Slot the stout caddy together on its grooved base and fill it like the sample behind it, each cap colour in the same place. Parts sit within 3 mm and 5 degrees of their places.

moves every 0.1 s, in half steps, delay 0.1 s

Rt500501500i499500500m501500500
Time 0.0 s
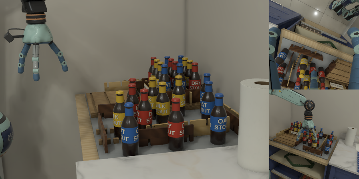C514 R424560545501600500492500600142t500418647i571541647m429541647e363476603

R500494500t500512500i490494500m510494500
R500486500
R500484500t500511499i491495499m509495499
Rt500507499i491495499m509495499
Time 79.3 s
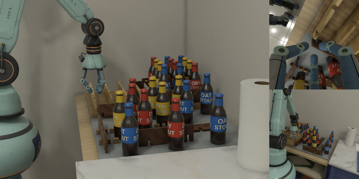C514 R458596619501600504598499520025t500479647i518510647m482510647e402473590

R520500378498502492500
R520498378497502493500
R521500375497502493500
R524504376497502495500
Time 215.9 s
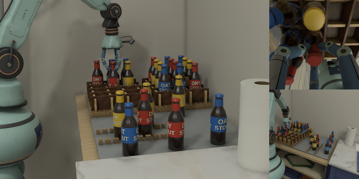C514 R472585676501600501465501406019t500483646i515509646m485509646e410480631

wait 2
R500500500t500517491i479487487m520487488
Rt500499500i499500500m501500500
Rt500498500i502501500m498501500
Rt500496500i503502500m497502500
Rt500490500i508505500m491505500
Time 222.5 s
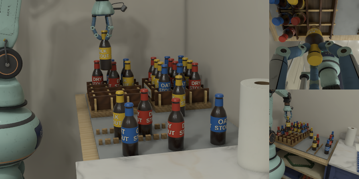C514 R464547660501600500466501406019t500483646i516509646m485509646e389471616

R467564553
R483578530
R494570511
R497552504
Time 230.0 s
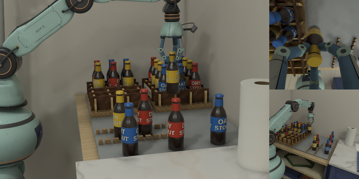C514 R533565627502600501466501406019t500483645i515509646m484510646e448508617

R413434574
R410446577
R406458581
R406472583
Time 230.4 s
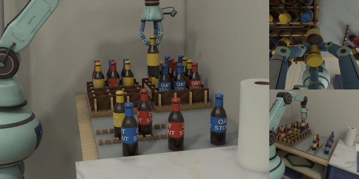C514 R514552643502600500466501406019t500483645i515509646m484510646e431491622

R411496579
R422522569
R440550552
R462568533
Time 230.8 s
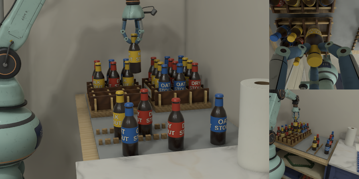C514 R496553659502600500466501406019t500483645i515509646m484510645e416482625

R483564515
R495548504
R500524500
hold
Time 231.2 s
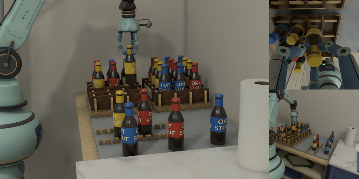C514 R492566662501600501466501406019t500483645i515509646m484510646e415481627

hold
hold
R500498500
R500508500
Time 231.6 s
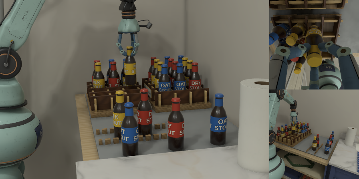C514 R492566662501600501466501406019t500483645i515509646m484510646e415482627

R502524499498500501500
R502542499
R503556501
R500558500
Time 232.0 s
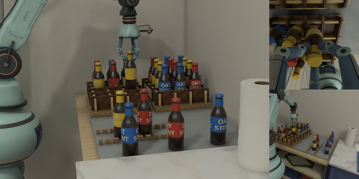C514 R492573662500600500466500406019t500483645i515509646m484510646e417483628

R500548500
R500536500
R497528499
R500516500
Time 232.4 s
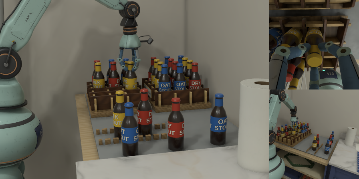C514 R493584662500600500466500406019t500483645i515509646m484510645e420485629

R500504500
hold
hold
R500500500t500516492i479487487m520488487
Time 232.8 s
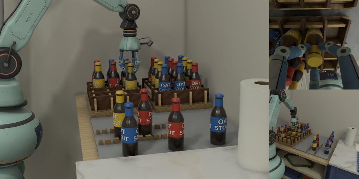C514 R493585662501600500466500406019t500483645i515509646m484510645e421486629

Rt500499500i499500500m501500500
Rt500498500i502501500m498501500
Rt500496500i503502500m497502500
Rt500490500i509505500m492505500
R500500500t500485500i513507500m488507500
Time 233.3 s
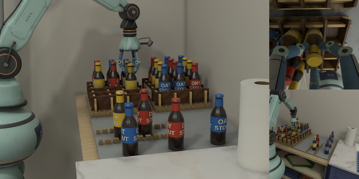C514 R493585662501600500466500406026t500479646i518510646m481511646e421486629

Rt500489500i510506500m490505500
Rt500495500i505503500m495503500
hold
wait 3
R500484500
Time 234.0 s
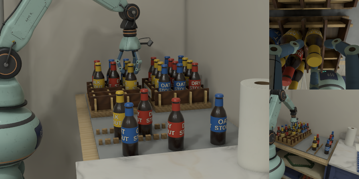C514 R493585662501600500466500406049t500467646i528516646m471517646e421486629

R499464498
R500442496
R501430488
R505434458
